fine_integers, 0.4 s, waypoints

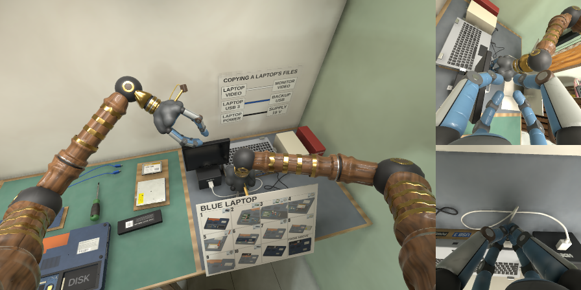R 616 -91 55, 25 -1 -97, 51 85 13, 0, tips 0 -8 181, 11 0 184, 2 9 178, -12 -4 180. L 644 67 339, -17 -79 -60, -12 -58 80, 35, tips 0 27 178, 27 0 179, 0 -27 179, -27 0 179. Base. Camera 116 1 863, 68 0 -73, 0 -100 0
61621,-9098,5475,7976,27784,919,0,0,-820,18062,1079,-6,18406,188,930,17809,-1234,-431,17994,64371,6652,33861,21998,-2273,-1179,3520,0,2732,17838,2727,-40,17851,-21,-2749,17891,-2702,30,17864,0,0,0

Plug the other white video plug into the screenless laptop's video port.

61272,-9211,5374,7971,27767,931,0,0,1122,16846,-2124,27,16404,-27,-1133,16419,1257,-39,16400,64354,6676,33885,22010,-2277,-1173,3513,0,2733,17843,2715,-39,17854,-20,-2754,17836,-2687,15,17880,13,5,2
